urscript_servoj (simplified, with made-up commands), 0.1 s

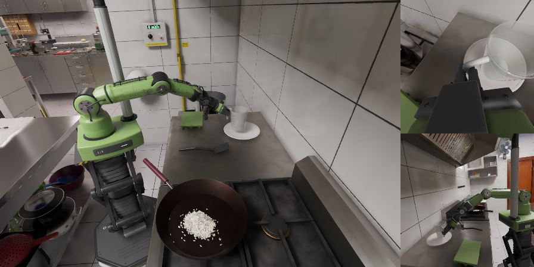R joints -76 77 20 52 1 5 -31, 60 714 105, -8 75 -65, 98 18 8, 11. Torso joints 320. Camera 986 81 672, -76 36 -54, 45 89 -4
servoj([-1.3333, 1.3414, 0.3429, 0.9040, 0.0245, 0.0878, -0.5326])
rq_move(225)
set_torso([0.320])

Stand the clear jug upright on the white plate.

servoj([-1.3336, 1.3530, 0.3409, 0.8993, 0.0214, 0.0791, -0.5352])
rq_move(254)
